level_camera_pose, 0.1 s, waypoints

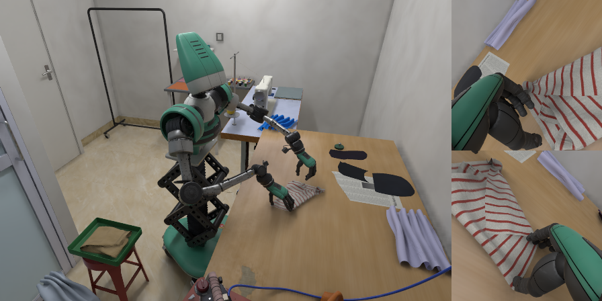R 250 915 1035, 2 100 0, 96 -2 -27, 72, tips 15 16 124, 21 102 125, 4 104 126, -13 102 122, -27 98 106. L 412 874 1199, 1 100 -2, -75 2 66, 36, tips 11 -4 124, 21 -59 125, 4 -51 119, -12 -52 117, -26 -54 107. Base. Camera 1731, -1 51 86, 100 1 0
R563729509502600500596498473072t500500500i500500500m500500500r500500500l500500500 L603718550501600498425502566036t500500500i500500500m500500500r500500500l500500500 B500500500

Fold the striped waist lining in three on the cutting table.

R563729509503600500597497474073t501499500i500502499m500499500l500501499 L603718550501600498426502567034t499506499i500502500m501514489r503515490l506513493
